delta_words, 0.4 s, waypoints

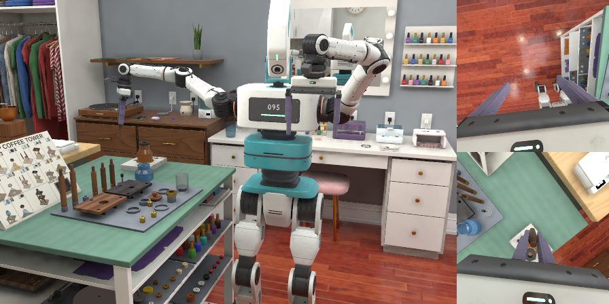R -539 402 2142, -15 99 -6, -38 0 92, 21. L 252 279 1303, 0 100 0, -95 0 31, 128. Base. Camera 654, 0 25 97, 100 0 0

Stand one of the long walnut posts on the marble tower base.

R right 41 down 43 away 63 ccw 1 close 6 L right 0 tipaway 0 B500500500
